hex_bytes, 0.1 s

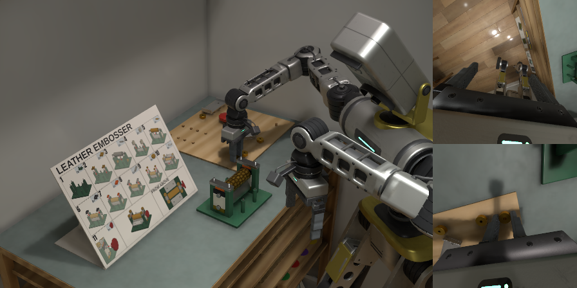R 60 1007 1608, 0 100 0, -58 0 -82, 25. L 185 781 992, 0 100 0, -32 0 95, 110. Base. Camera 1045, 0 51 86, 100 1 0

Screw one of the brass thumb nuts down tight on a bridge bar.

82A83B72780480A6EFFF8800800800800800800000800800800
